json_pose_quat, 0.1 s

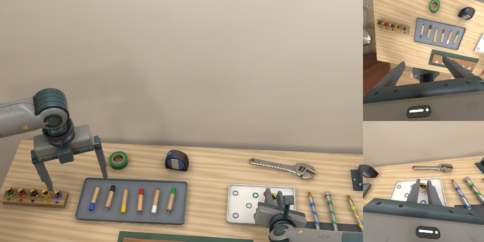R 475 -558 48, 84 -22 -50, -39 -89 -26, 24. L 522 -36 277, 0 0 -100, 0 -100 0, 128. Camera -281 -185 1310, 66 -11 -74, -24 -97 -7
{"right": {"position": [0.475, -0.558, 0.048], "rotation": [0.011, -0.833, 0.239, -0.499], "gripper": 0.024}, "left": {"position": [0.522, -0.036, 0.277], "rotation": [0.001, -1.000, -0.001, 0.001], "gripper": 0.128}}

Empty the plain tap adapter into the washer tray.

{"right": {"position": [0.475, -0.559, 0.047], "gripper": 0.019}, "left": {"position": [0.522, -0.035, 0.277], "rotation": [0.000, -1.000, -0.001, 0.000]}}
